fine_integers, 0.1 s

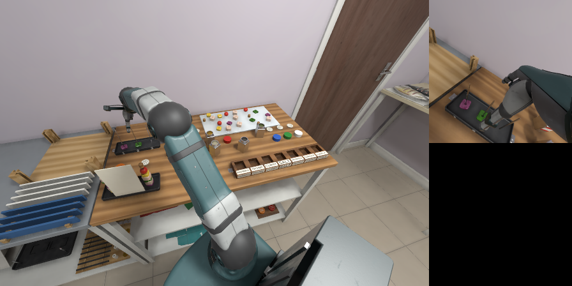R 782 2 1024, 13 26 -96, 92 -39 2, 70, tips 16 -11 123, 15 105 124, 6 43 74. Base. Head -42 44. Camera 1 118 1521, 54 -48 -69, -67 -74 0
78250,191,102357,-24706,-16466,-3818,6985,1623,-1082,12350,1526,10463,12407,604,4343,7386,0,0,0,-7308,7673

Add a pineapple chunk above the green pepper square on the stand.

78195,-34,102840,-24715,-16644,-3724,5690,1523,418,12450,1526,9263,12507,606,4344,7398,-3,0,2,-7308,7673
